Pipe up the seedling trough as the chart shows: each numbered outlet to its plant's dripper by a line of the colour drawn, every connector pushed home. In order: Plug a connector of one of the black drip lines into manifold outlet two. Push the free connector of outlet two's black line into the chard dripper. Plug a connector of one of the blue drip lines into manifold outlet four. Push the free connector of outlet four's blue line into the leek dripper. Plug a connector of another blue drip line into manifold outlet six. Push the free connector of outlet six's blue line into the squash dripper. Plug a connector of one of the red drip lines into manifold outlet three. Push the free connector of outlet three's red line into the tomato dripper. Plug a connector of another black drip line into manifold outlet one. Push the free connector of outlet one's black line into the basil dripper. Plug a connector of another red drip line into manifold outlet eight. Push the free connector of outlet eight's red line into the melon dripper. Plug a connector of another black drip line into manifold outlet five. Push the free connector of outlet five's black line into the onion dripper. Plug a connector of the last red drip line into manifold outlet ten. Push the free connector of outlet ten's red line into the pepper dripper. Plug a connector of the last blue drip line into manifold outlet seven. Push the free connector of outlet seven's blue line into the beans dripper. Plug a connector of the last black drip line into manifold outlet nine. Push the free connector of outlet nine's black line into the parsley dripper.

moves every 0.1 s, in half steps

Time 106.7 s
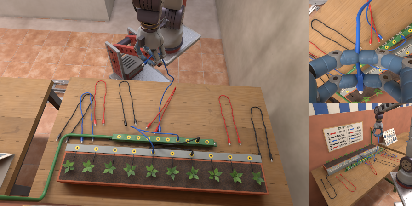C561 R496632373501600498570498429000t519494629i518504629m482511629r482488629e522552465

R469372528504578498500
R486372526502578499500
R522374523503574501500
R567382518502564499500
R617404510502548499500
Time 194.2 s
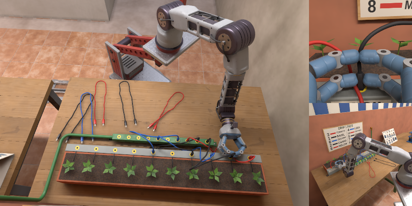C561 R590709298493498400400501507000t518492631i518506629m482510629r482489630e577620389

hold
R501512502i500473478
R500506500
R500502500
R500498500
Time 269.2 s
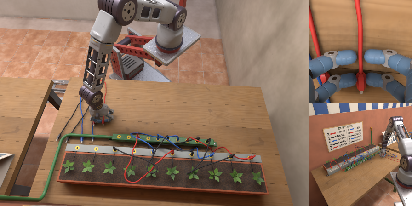C561 R431737357500600498600500508008t518488630i518512630m482514631r482487631e469600404

Rt500503501m500500499r500500499
Ri500495501
Rt500503501i500496501
Rt500503500i500495500
Rt500504500i500495500
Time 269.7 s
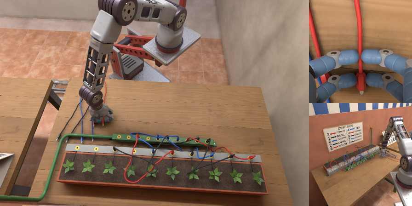C561 R431737357500600499600500508002t518491631i518509631m482514630r482486630e469600404

Rt500504500i500497500m500500501r500500501
R501508502500498500500t500504497i500492496m500493497r500507497
Rt500511491i500481487m500482489r500518489
R501508502500500500500t500518485i500472477m500473480r500527479
R501504502t500515489i500476482m500478485r500522484
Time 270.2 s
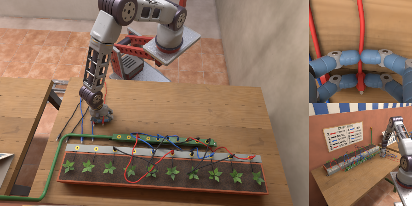C561 R431737357500600499600500509000t518493629i518507629m482511628r482489628e469600404

R501496502t500512491i500480486m500482490r500519489
R501488502t500513491i500479486
R500476500i500479485m500481488r500520488
R500470500t500514490i500477484m500480487r500521487
R500466500t500515489i500477483m500479486r500522486
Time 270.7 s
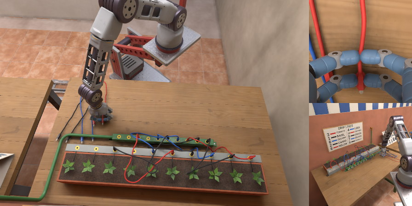C561 R431733357500600499600500508000t518493630i518507630m482511629r482489629e470597405

R500470500i500476482m500478485r500522485
R500480500t500516488i500475481r500523484
Rm500477484r500524484
Rt500517488i500474480r500524483
Rt500517487i500474479m500476483r500525482
R500496500i500473478m500475482r500526481
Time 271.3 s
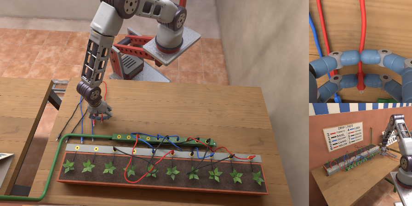C561 R431729357500600499600500508000t518493630i518507630m482511629r482489629e471594407

R503476503t500518486i500472477m500474481
R507448510r500527480
R514406520500502500500
R521372526500508500500m500474480
R528350531500520500500
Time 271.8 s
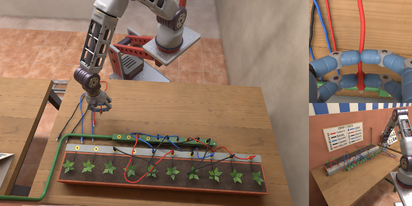C561 R434708361499600498600501504000t518494630i518507630m482511629r482489629e477583415

R531348534501534497500
R534350535501550497500
R536354534501560497500
R538356535501566497500
R537358538501568497500
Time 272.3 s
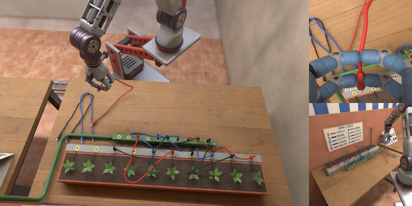C561 R443670370500600498591499458000t518494630i518507630m482511629r482489629e494563435

R537358538501568497500
R539358537501570497500
R539360537501570497500i500471476
R539360537503570497500
R538362540503572497500
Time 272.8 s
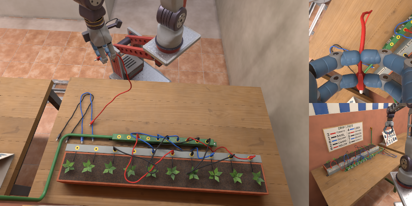C561 R453634379500600498551499414000t518494630i518507630m482511629r482489629e509554453

R541370541501574497500
R540392539501572497500
R536422534501566497500
R525468521501548497500
R515516509501532497500
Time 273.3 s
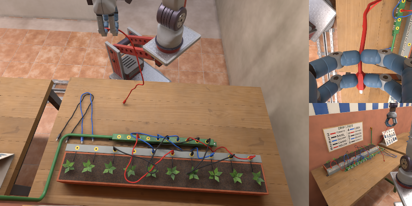C561 R461615387500600498500498400000t518494630i518507630m482511629r482489629e518552465

R508584490501524497500
R506634480502522499500
R501658469502520499500
R497658460500520500500
R496654447498522501500
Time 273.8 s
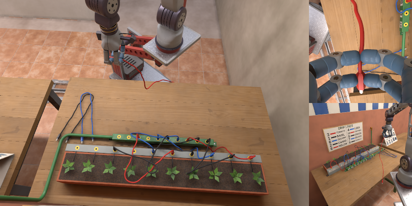C561 R462649380501600499481500402000t518493630i518507630m482511629r482489629e513553457

R497648435496528502500
R495634423486540508500
R495616417474550516500
R493590417459554521500
R492572420446552522500
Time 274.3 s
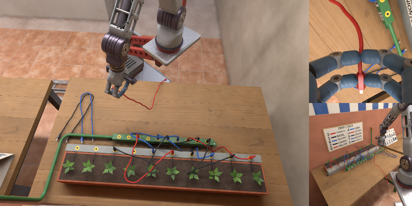C561 R460680360487597482446478419000t518493630i518507630m482511629r482489629e505559438

R494552424432550514500
R496544425422548503500
R493530442430538497500
R495522460450524492500
R500512471462514489500
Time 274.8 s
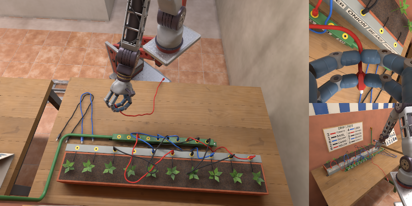C561 R458688345474578442425446461000t518493630i518507630m482511629r482489629e502563432

R500510476467510486500t501518486
R498510477470510487500
R498512477470510487500
R497520469458512480500
R496530458439514462500
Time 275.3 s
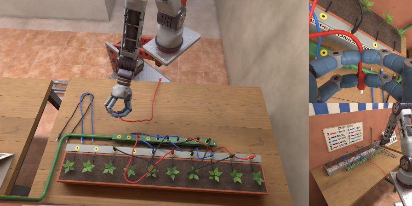C561 R458692337477559423415450486000t519494630i518507631m482511629r482489629e496568425

R495542450426514448500m500473480
R492548453422508441500
R490554458423500443500
R490564469429494451500
R493570479441492463500m500473479
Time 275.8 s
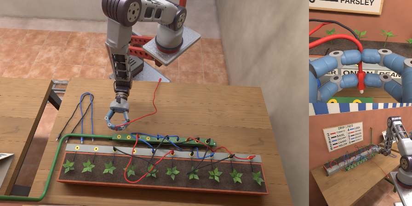C561 R457704327492509401401494508000t519494629i518508631m482511630r482489629e472599402

R495562489464494479500
R498546495485496491500
R499522498
R499508498498500501500
hold
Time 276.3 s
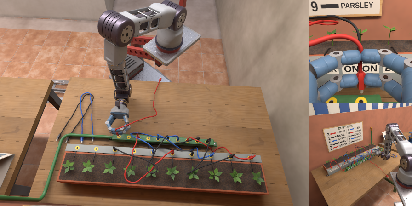C561 R457711326494498400400500506000t519494629i518508631m482511630r482489629e465617395

hold
hold
hold
hold
hold
R502514504502500499500
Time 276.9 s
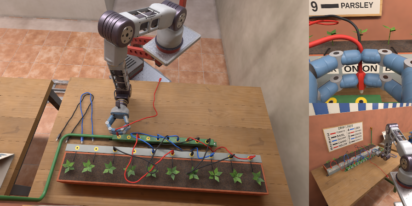C561 R457711326494498400400500506000t519494629i518508631m482511630r482489629e466617395

R502526508
R501526506
R500514500
R500508496
R499508494
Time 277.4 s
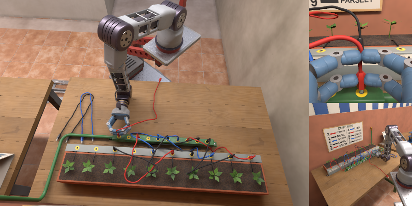C561 R457716326494499400400501506000t519494629i518508631m482511630r482489629e464621394

R499510498
R500512500
R501516502
R501520502
R501522502
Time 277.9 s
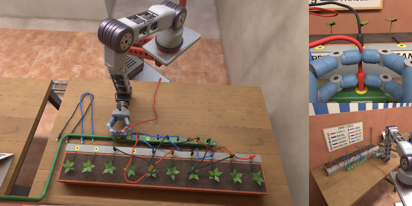C561 R457718326494498400400501506000t519494629i518508631m482511630r482489629e464623393

R501526502
R499520503
hold
R501510502
R501504502i500470474r500528479
